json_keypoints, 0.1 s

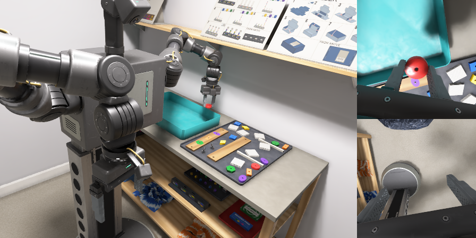R 420 -260 299, 0 0 -100, 13 -99 0, 110. L 20 698 145, 1 0 -100, 58 82 0, 41. Base. Camera 779 -526 733, -56 70 -44, 75 66 9
{"right": {"points": [419.2, -260.0, 419.5, 411.1, -195.5, 299.5, 428.1, -324.4, 299.5]}, "left": {"points": [19.3, 698.0, 264.7, 37.4, 722.9, 144.8, 2.3, 673.3, 144.6]}, "base": [0.0, 0.0, 0.000]}

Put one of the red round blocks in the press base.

{"right": {"points": [419.7, -259.7, 419.5, 411.6, -195.2, 299.5, 428.6, -324.1, 299.5]}, "left": {"points": [-17.2, 698.1, 266.3, -1.0, 720.4, 146.4, -32.6, 675.7, 146.3]}}
